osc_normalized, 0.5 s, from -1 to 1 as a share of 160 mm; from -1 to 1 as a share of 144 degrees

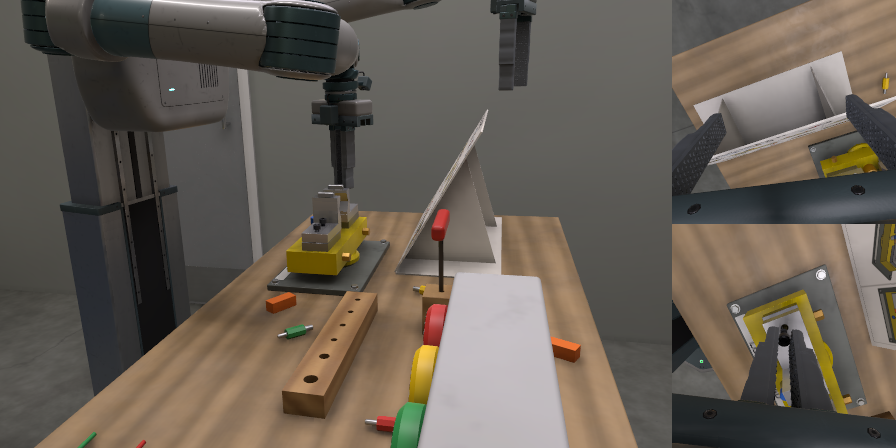R 395 121 149, 0 0 -100, 95 -31 0, 12. L 706 219 338, 0 0 -100, 0 -100 0, 128. Base. Camera 915 -899 387, -45 85 -27, 89 46 -4

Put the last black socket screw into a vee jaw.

[0.008, 0.001, -0.065, 0.000, 0.000, 0.000, 1.00, 0.000, 0.000, 0.000, 0.000, 0.000, 0.000, -1.00, 0.000, 0.000, 0.000]
